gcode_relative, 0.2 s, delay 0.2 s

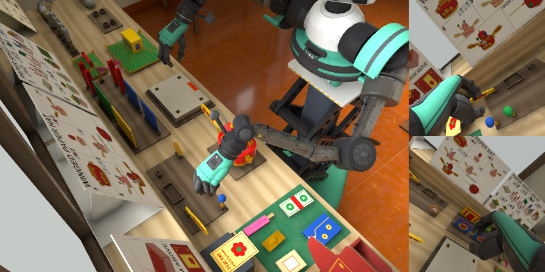R 492 -268 264, 6 0 -100, 100 1 6, 22, tips 15 28 125, 24 65 125, 6 65 125, -10 40 66, -21 39 60. L 645 137 148, 4 1 -100, -100 -1 -4, 22, tips 15 -28 125, 24 -65 125, 6 -65 125, -10 -40 66, -21 -39 60. Base. Camera 921 594 1057, -32 -53 -79, -82 57 -5

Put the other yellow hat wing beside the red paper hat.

T1 G91 G1 X0.0 Y0.0 Z0.0 A0.0 B0.0 C0.0 S22.6
T2 G91 G1 X18.1 Y0.5 Z-20.2 A-0.1 B0.4 C0.2 S21.6
